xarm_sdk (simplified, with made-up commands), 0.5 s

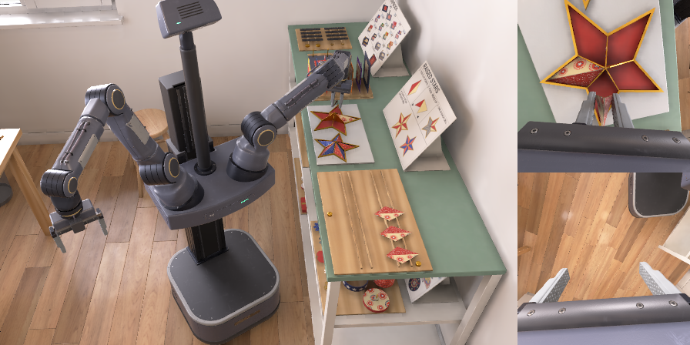R 283 -514 292, 0 0 -100, 0 100 0, 110. L -96 706 64, 9 -11 -99, -74 -68 0, 25. Base. Camera 1306 -501 1355, -64 36 -68, 51 86 -3
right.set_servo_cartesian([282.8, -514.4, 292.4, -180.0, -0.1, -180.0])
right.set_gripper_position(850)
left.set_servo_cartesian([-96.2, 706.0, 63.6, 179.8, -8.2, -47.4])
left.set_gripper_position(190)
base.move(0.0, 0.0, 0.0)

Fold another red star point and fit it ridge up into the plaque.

right.set_servo_cartesian([282.8, -514.5, 292.4, -180.0, -0.1, -180.0])
left.set_servo_cartesian([-95.4, 706.2, 33.4, 180.1, -6.8, -50.7])
left.set_gripper_position(144)
base.move(0.0, -0.1, 0.0)
